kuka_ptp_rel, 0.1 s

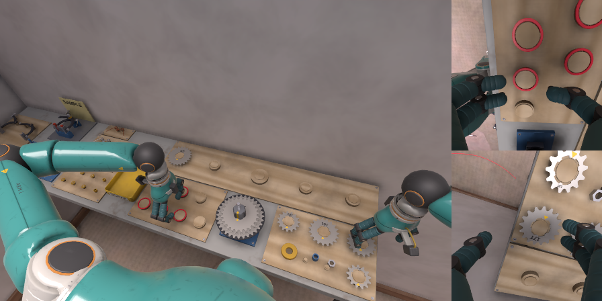R joints 66 78 -61 119 88 -82 -56, 391 -278 62, 1 4 -100, -37 93 3, 90, tips 0 -54 145, 12 53 147, -12 53 147. L joints 64 86 -64 135 -95 78 64, 313 280 53, 0 -1 -100, 100 -1 0, 45, tips 0 31 129, 12 -31 130, -12 -30 130. Torso joints 481. Base. Camera 15 -81 749, 59 31 -74, 36 -93 -10

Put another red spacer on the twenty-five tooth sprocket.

R: PTP_REL {A1 -0.03, A2 0.15, A3 0.04, A4 0.23, A5 0.00, A6 0.05, A7 0.10}
R: GRIP(90.0)
L: PTP_REL {A1 -0.02, A2 0.12, A3 0.03, A4 0.22, A5 -0.03, A6 -0.04, A7 0.12}
L: GRIP(44.8)
SET_base({forward -0.1, left 15.6, turn_left -0.04})
